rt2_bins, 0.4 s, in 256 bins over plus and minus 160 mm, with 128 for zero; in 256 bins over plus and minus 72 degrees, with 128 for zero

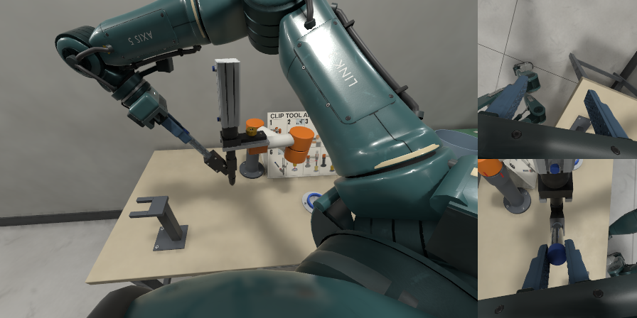R 457 -124 351, -19 -50 -84, -98 19 10, 21. L 350 380 295, 0 -1 -100, 94 -33 0, 78. Base. Head -34 41. Camera 100 -47 565, 63 -42 -65, -56 -83 0

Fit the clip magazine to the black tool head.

0 128 127 126 128 128 128 255 128 128 128 128 128 128 75 128 128 128 128 128
